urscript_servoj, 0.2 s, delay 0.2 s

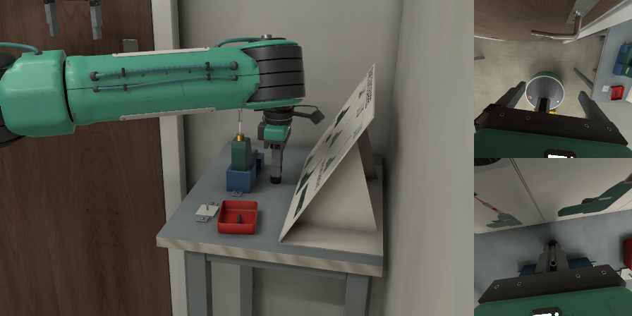R joints 94 57 -111 77 -84 73 -81, 649 -483 31, 0 0 -100, -99 -16 0, 12. L joints 114 14 -90 86 -67 97 -107, 555 -20 341, 0 0 -100, 0 -100 0, 110. Torso joints 557. Base. Camera -422 -826 529, 85 35 -38, 38 -92 -1
servoj([1.6419, 0.9974, -1.9371, 1.3441, -1.4594, 1.2800, -1.4086]) # right
rq_move(227) # right
servoj([1.9950, 0.2453, -1.5758, 1.5041, -1.1669, 1.6921, -1.8592]) # left
rq_move(0) # left
set_torso([0.557])
set_base([0.000, 0.000, 0.0000])

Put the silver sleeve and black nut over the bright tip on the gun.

servoj([1.7052, 1.0196, -1.9127, 1.3797, -1.4557, 1.3602, -1.3959]) # right
rq_move(255) # right
servoj([1.9953, 0.2460, -1.5756, 1.5056, -1.1668, 1.6918, -1.8584]) # left
set_base([0.000, 0.000, 0.0001])
